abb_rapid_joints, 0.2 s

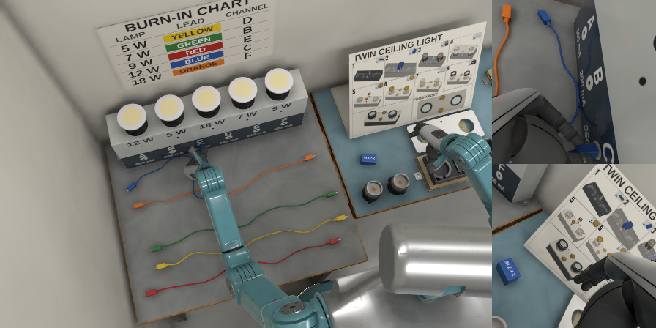R joints 24 33 -8 131 29 -105 27, 443 -271 154, -8 0 -100, 100 0 -8, 96, tips 15 -12 123, 21 106 124, 4 106 125. L joints 33 13 1 79 8 -68 125, 655 333 52, 78 -41 -47, 5 -71 70, 3, tips 15 -34 124, 16 -60 127, 6 -45 63. Torso joints 281. Base. Camera 63 342 1445, 35 -9 -93, -27 -96 -1
T_ROB_R: MoveAbsJ [23.9,32.6,-7.8,131.5,29.3,-105.1,27.4], vmax, fine, tool0;
T_ROB_R: g_MoveTo 96.0;
T_ROB_R: Set_thumb [15.0,-12.0,123.1];
T_ROB_R: Set_index [21.2,105.6,124.3];
T_ROB_R: Set_middle [4.0,106.3,125.3];
T_ROB_L: MoveAbsJ [33.5,13.0,0.6,79.5,7.7,-68.1,124.6], vmax, fine, tool0;
T_ROB_L: g_MoveTo 3.4;
T_ROB_L: Set_thumb [15.0,-34.0,124.3];
T_ROB_L: Set_index [15.7,-59.9,126.8];
T_ROB_L: Set_middle [6.4,-44.9,62.6];
Set_torso [280.8];
Set_base [0.0,0.0,0.0];

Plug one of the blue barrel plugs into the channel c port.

T_ROB_R: MoveAbsJ [23.8,32.6,-7.7,131.7,29.3,-105.2,27.5], vmax, fine, tool0;
T_ROB_L: MoveAbsJ [31.5,13.9,1.4,83.6,8.9,-70.1,123.9], vmax, fine, tool0;
T_ROB_L: g_MoveTo 5.0;
T_ROB_L: Set_thumb [16.0,-32.0,124.3];
T_ROB_L: Set_index [15.7,-60.9,125.8];
T_ROB_L: Set_middle [6.4,-45.0,62.6];
Set_base [-0.2,0.1,0.0];
